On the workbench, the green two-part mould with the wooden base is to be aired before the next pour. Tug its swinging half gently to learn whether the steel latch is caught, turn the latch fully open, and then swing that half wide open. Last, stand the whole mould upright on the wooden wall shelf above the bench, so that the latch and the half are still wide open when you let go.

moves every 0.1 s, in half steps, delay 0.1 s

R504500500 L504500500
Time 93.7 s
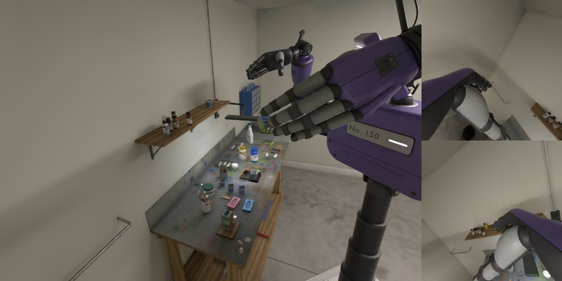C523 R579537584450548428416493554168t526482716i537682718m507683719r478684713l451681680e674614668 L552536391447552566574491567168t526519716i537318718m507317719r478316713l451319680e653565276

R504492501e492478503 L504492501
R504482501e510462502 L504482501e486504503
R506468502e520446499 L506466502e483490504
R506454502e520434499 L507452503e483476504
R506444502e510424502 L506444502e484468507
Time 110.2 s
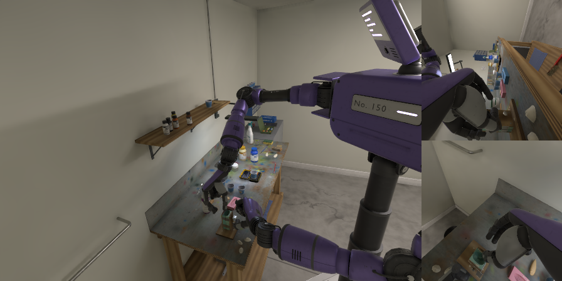C523 R493719501521591465408531523040t526549718i542615719m511615720r483570616l463569604e559579615 L520732493440560553457532416011t529446695i530393696m511424627r483429614l462431603e642669360

L484516513504498495500t500501501i499497502m500499503r500500502l501501502e466478547
L480510512l500500501e463474545
L481506510e463472539
L485502505498498499500e465472529
L492500503e471476525
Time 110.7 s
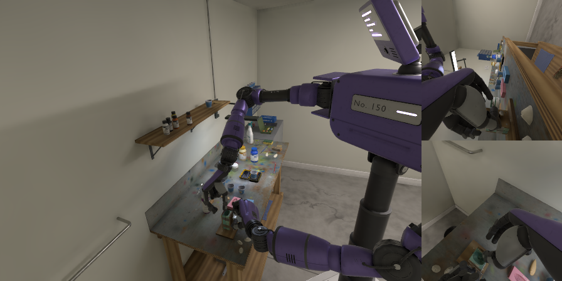C523 R493720501521591465408531523040t526549717i542615719m511615720r483570616l463569604e559579615 L516735497442559556459538417012t529445696i530390698m511424630r483429616l462432604e638666367

hold
hold
hold
Lt499495500i500505500
Li501506500
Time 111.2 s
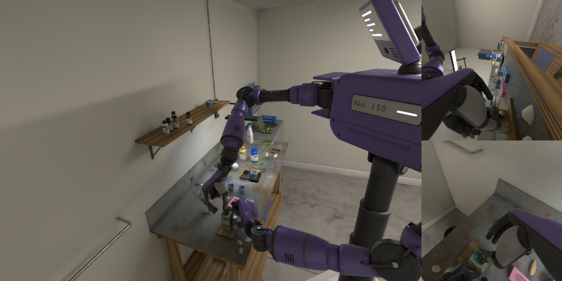C523 R493720501522591465408531523040t526549717i542615719m511615720r483570616l463569604e559579615 L515735497442560556459538417012t530445695i530390698m511424630r483429616l462432604e636665367

hold
Lt499502500i501506499m499500500
Lt500503500i501506500
hold
Rt504509499 Li501505500
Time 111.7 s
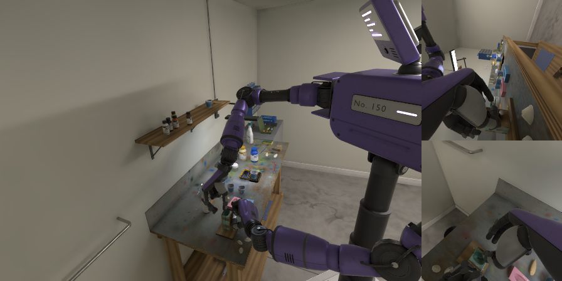C523 R493720501522591465408531523040t526549717i542615719m511615720r483570616l463569604e559579615 L515735497442559556459538417006t530443695i531399699m510424629r483429616l462432604e636665367

Lt499499500i500501499
Lt500493499i501505497m500500498r500500497l501500498
Lt500490497i501509495m501501494r500500495l501499495
L498500499497500501500t500488496i501512494r500500495
L500498500492500503500t501487496i502513494m500500494r500500495l501499496
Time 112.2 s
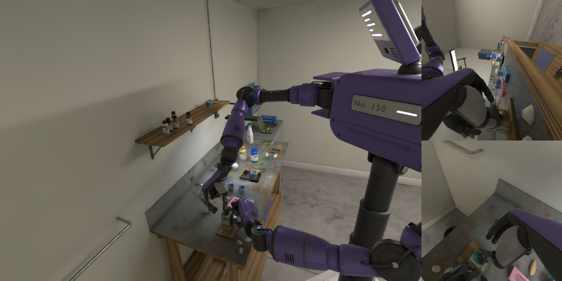C523 R493719501522591465408531523040t526549718i542615719m511615720r483570616l463569604e559579615 L515735497442560555459538417002t530441695i532402698m511425625r483430612l463431601e636665367

L499498502486500507500t501486495i502514493m500500494r500499495l501499496e470472501
L501498503479502511500t501484494i503516492m500500494r500499495l501499496
Rt504508499 L501500503471502514500m500500495r500499495l501499496
L502500505468502515500m500500495r500499495l500499496
L502500505468502515500m500500495r499499495l500499496
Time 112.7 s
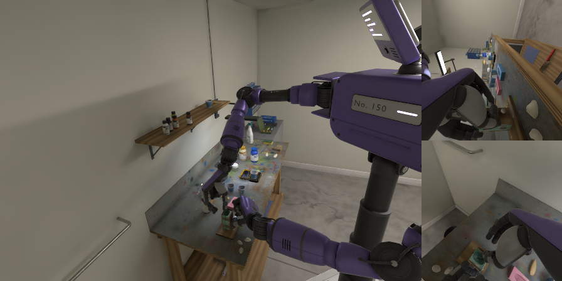C523 R493719501521591465408531523040t526549718i542615719m511615720r483570616l463569604e559579615 L515735497436563544457518411001t530440695i531402697m511424617r483429605l463429594e631659360

L502500505469502514500m500499495r499499495l500499496
L503498503467504513500e446436517
L505498504468504511500m500498498r500498498l500499498e463458528
L507500503470502510500m500497498r500497498l500499499e480482533
L507504503470502510500
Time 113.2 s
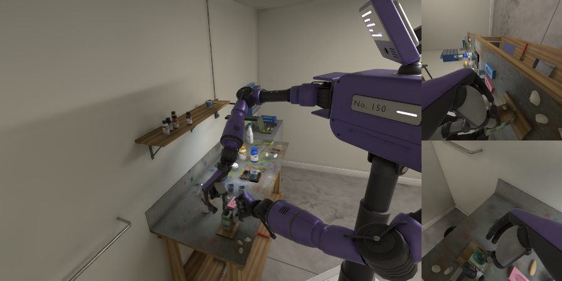C523 R493719501522591465408531523040t527549718i542615719m511615720r483570616l463569604e559580615 L515734497427563526456486411002t530440695i531402697m511423611r483427599l462427589e615639356

L505506504470500512500
L504506501471500512500e498506544
L502506501479500509500
Rt503508499 L501506498488500504500e504510527
hold
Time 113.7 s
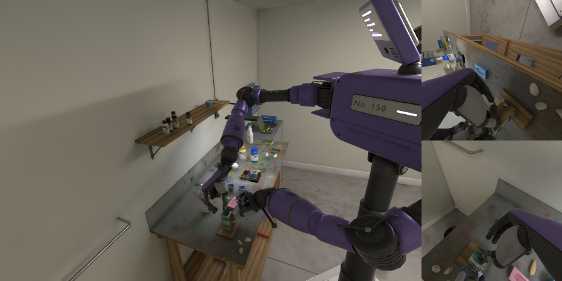C523 R493719501521591465407531523040t527549718i542615719m511615720r483570616l463569604e559579615 L515734497420559512459462417002t530440695i531402697m511421609r483426598l461427589e614639364

hold
L500506496500500500500
hold
Rt502508498
hold
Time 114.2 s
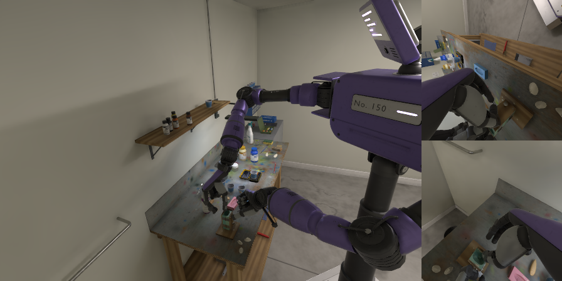C523 R493719501521591465407530523040t527549718i542615719m511615720r483570616l463569604e559579615 L515734497420558512460461417002t530439695i531402697m511421609r483426598l461427589e615641365

L500506494504500495500e500502504
L500506494512500492500e512518496
L500506494520500488500
Rt502508499 L501506492527500487500e513514484
L500506494530500484500e515516484
L500506494530500484500
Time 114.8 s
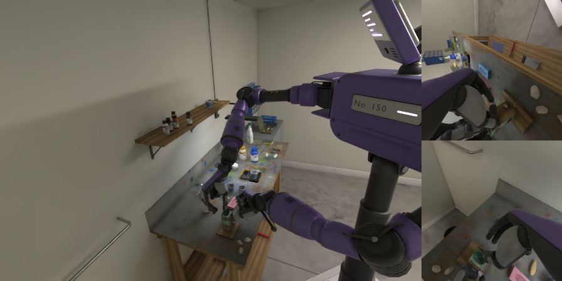C523 R493720501521591465407530523040t526549717i542615719m511615720r483570616l463569604e559580615 L515734497424562519457475413002t528439695i531402698m511421609r483426598l461427589e618644361

L498506493529500486500
L498508495529500486500
L498508495529498486500
Rt503507500 L499508497531498486500
L499510497529498488500
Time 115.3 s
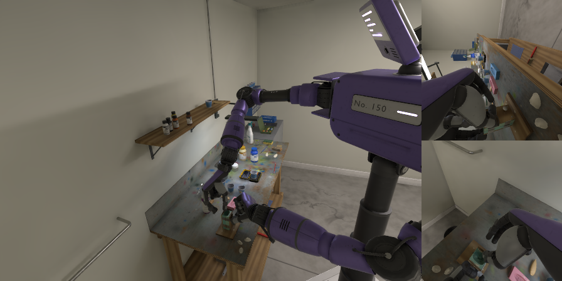C523 R493719501521591465407530523040t526549717i542615719m511615720r483570616l463569604e559580615 L515734496433565537455505411001t526438694i531402698m511421609r483426598l461427589e625653357

L501510498523498490500
L503510503510496495500
L504510506494496504500
L505508509479498511500t507487496r499499499
L505508509469500514500
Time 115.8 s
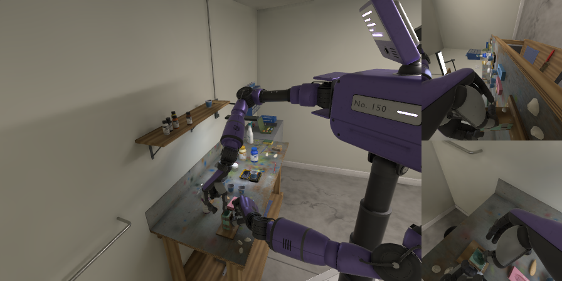C523 R493719501521591465408530523039t526550718i542615719m511615720r483570616l463569604e559580615 L515734496437563545456519412000t526438693i531402698m511421609r483426598l461427589e632660360

L505510509466500515500
Rt502506499 L506510507466502515500
L507512503467504513500
L509512504468502511500
Rt502505499 L507514503468500509500
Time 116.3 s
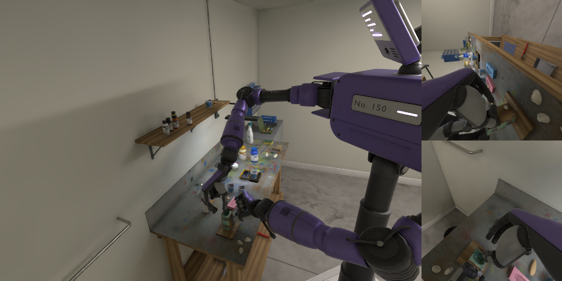C523 R493719501521591465407530523039t526550718i542615719m511615720r483570616l463569604e559580615 L515733497426562527456486411002t530440695i532403697m511421609r482425598l461427589e616641357

L506514500468500511500e498506549
L506512500470500512500e509524547
L505512498474500511500e514530546
L504512495482498508500t500492497i501507497e513524537
L502510494490498503500t500501500i500501500l500500501e506510522
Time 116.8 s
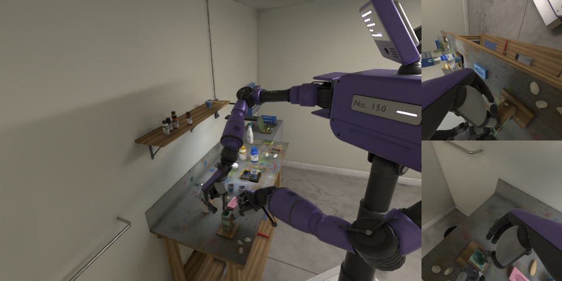C523 R493719501521591465408530523040t527549718i542615719m511615720r483570616l463569604e559580615 L515734498419558511460458419001t531439695i531403697m511421609r482425598l461427589e616643366

L504510491498500499500t500502500i500499500l500500501
L506508490503500497500t501504500i500497500l501500500
L511504487509500495500t500505500i499496499l501500500
Rt501506499 L521502485512500492500t500507500i499491500m500501504r500501503l501501502
L522498483516500491500t498513501i498481500m500503511r500503507l501503506
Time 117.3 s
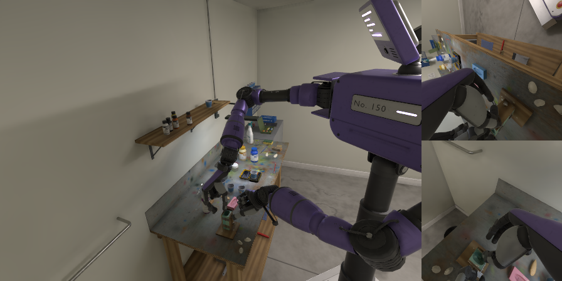C523 R492719501521591464408531523040t527549718i542615719m511615720r483570616l463569604e559580615 L516734497419558509461457419007t532443695i531399697m511421609r482425598l461427589e618645365

L519492486521502491500t497514508i496479509m500504513r500502506l502504509
L508488484521502491500t493513510i497488508m500502513r501503510l500501504
L498484482523502492500t494508508i498495508m499500509r501500507l501503505
L491480484524502492500t498503503i499498503m499499506r500499506l502502505
L488478480524502492500t500503502r499500504l502502505
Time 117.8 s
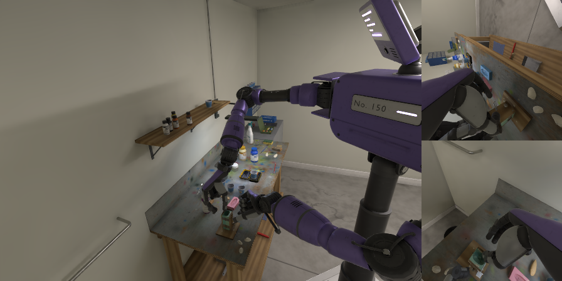C523 R492719501521591464408530523040t526549718i542615719m511615720r483570616l463569604e559580615 L518731493423560521457475413034t525461705i527377706m511425626r483429610l461431597e621646353

L488476482524500494500t500502500r499500503l501500503
L486476481524500494500t501502499m500500501r500501502l500499502
L490482487519500495500t501498498r500501502l500499502
L491486490513500499500t501498500
L497492497509500499500e514524514
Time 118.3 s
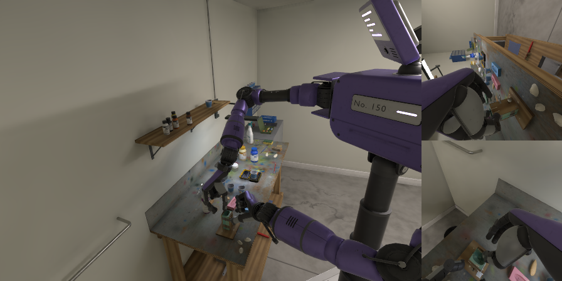C523 R492719501521591465408530523040t526549718i542615719m511615720r483570616l463569604e559580615 L515725489426558534455497411037t526463705i526375707m511424629r483429614l462432603e624646345

Le507514516
hold
hold
Rt502507499
hold
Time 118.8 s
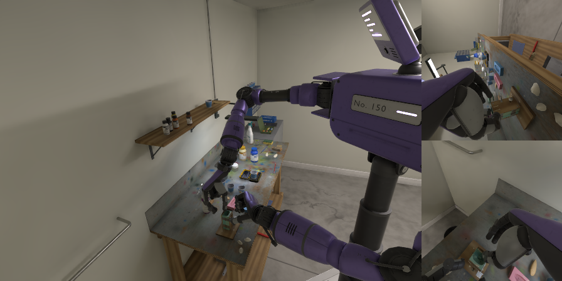C523 R492719501521591465408530523040t526549718i542615719m511615720r483570616l463569604e559580615 L514724489427557537455501411035t526461706i526375707m511424629r483429615l462432604e625648345

Lt501498497i502505493
L504502501503498497500t503489491i503512491
L505506504507500494500t502488490i502512492
L509514506513500490500i501510497
L510520508519500486500
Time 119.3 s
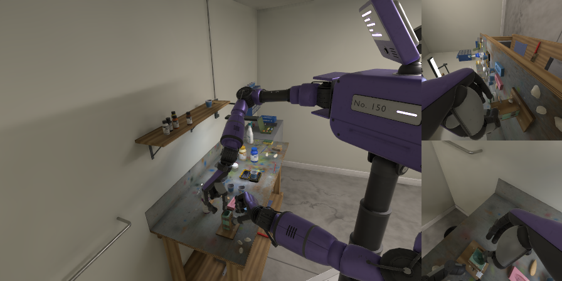C523 R492719501521591465408530523040t526549718i542615719m511615720r483570616l463569604e559580615 L515725489429558539455505411018t529450697i529386698m511424629r483429615l462432604e627650345

L511524511522500483500t501498500
L511524511522500483500t500497500
L511524511519498484500t499506503i500502499
L508524512519498486500t500499500i501508497m500499497r500500497l501499498
L501522513515498489500t500497500i500501500m500499501r500500501l501500500
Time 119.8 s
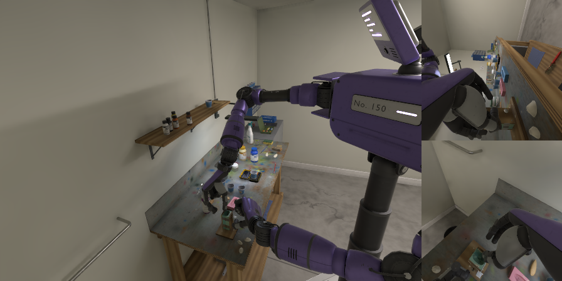C523 R492719501521591465408530523040t526549718i542615719m511615720r483570616l463569604e559580615 L518731492439560552457530415017t528451697i530390698m511425629r483429615l462432604e636663355

L493520512509498493500t501494498r500500501e485496561
L486514514504498495500e471480553
L480508512e465474544
L486504507e467476534
L492500503i500501499e473478526
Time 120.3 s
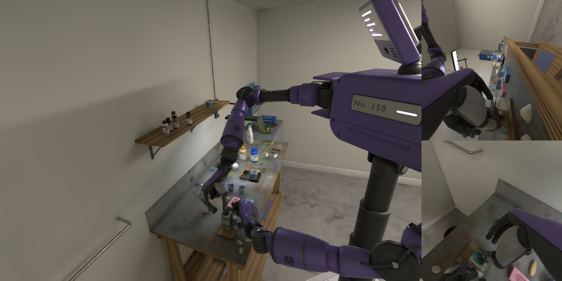C523 R492719501521591465408530523040t526549718i542615719m511615720r483570616l463569604e559580615 L515735496442559557459539418012t529445695i530390698m511424630r483429615l463432604e635664365

hold
hold
L501500498i501500500m499500500
Rt501507500 Lt500497500i501504500
Lt500496500
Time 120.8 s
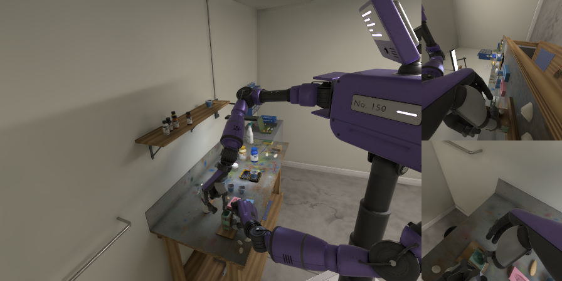C523 R492719501521591465408530523040t526549718i542615719m511615720r483570616l463569604e559580615 L515735496442559556459538417012t529445695i531390698m510424630r483429615l463432604e633662365

Li500505500
Lt500497500i501505500
Li501505500
Rt501507499 Lt500498500i501505500
Lt500497500i500505500
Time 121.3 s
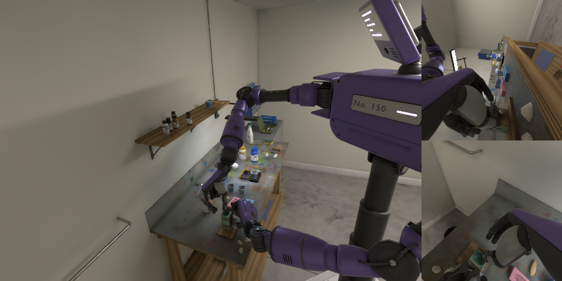C523 R492719501521591464408531523040t526549718i542615719m511615720r483570616l463569604e559579615 L515735496442559556459538417003t530440695i532397698m510424629r483429615l463432604e633662365

Lt500497500i500505500
Rt501506498 Lt500501500i500501499
Lt501495497i501506496m500500498r500500498l500500498
Lt501488495i502513493m501500494r500500495l501500495
Li501512494r500500495l501499495
Lt500490497i500510496m501500494r500500495l502499496
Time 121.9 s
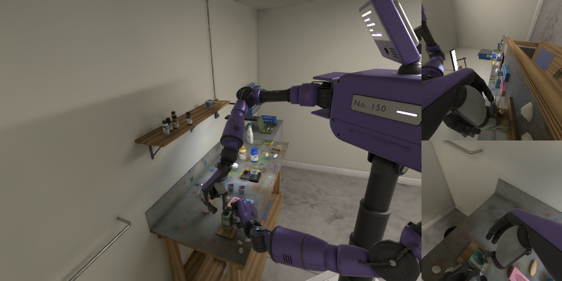C523 R492720501521591464408531523040t526549717i542615719m511615720r483570616l463569604e559580615 L515735496442559556459538417000t530438695i532401697m510424627r483430613l463432602e633662365

Lt500488496i501511495m500500494r500499495l501499496
Lt501487495i502513494m500500495r500499495l501499496
Lt502486494i503514493m500500495r500499495l500499496
Lt502484493i503516492m500500495r500499495l500499496
Rt502507500 L500498500497500501500t502483493m500500495r499499495l500499496
